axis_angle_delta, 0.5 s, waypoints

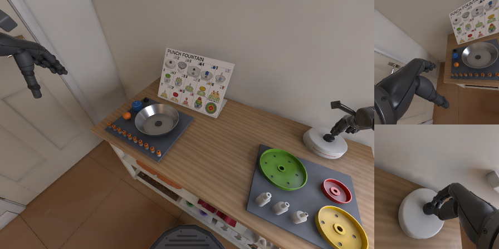R 523 -675 841, 0 0 -100, 70 -71 0, 1, tips 15 38 124, 23 54 125, 6 54 125, -10 40 66, -21 39 60. L 470 388 1143, 0 0 -100, -100 0 0, 96, tips 15 12 123, 21 -106 124, 4 -106 125, -13 -107 122, -28 -104 102. Base. Head 0 46. Camera 92 -1 1381, 67 0 -75, 0 -100 0

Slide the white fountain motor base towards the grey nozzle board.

right position: 0.0 0.0 -0.1; rotation: 0.02 0.01 -1.00 6.3; gripper: 5.0; thumb: 0.0 -2.4 0.0; index: 0.0 2.5 0.0; middle: 0.0 2.6 0.0; ring: 0.0 0.0 0.0; little: 0.0 0.0 0.0
left position: 0.0 0.0 0.0
